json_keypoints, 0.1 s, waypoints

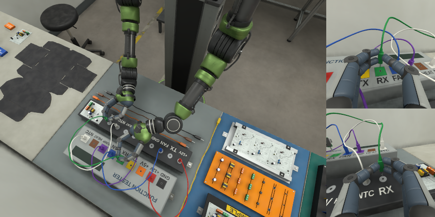R 480 -119 86, 98 -16 -8, -16 -99 0, 5, tips 0 -10 143, 12 12 146, -12 12 146. L 595 40 138, 97 -21 -8, -21 -98 -3, 5, tips 0 11 143, 12 -11 146, -12 -11 146. Base. Camera 612 238 796, -37 -21 -91, -47 88 -1
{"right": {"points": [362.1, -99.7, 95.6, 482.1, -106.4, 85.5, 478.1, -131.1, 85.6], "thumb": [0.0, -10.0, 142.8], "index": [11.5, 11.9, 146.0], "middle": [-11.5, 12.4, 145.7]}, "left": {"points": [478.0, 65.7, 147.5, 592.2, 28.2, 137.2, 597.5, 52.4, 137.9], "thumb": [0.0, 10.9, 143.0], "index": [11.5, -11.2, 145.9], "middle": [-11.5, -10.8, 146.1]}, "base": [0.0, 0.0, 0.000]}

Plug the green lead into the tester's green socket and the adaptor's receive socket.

{"right": {"points": [362.7, -98.2, 95.0, 482.3, -108.5, 85.4, 479.0, -128.2, 85.5], "thumb": [0.0, 19.0, 124.8], "index": [11.5, -17.1, 130.0], "middle": [-11.5, -13.9, 132.2]}, "left": {"points": [478.0, 67.4, 146.8, 592.2, 30.5, 137.0, 596.8, 49.9, 137.6], "thumb": [0.0, -19.7, 123.1], "index": [11.5, 16.2, 130.7], "middle": [-11.5, 16.4, 130.8]}, "base": [0.4, 0.1, 0.000]}
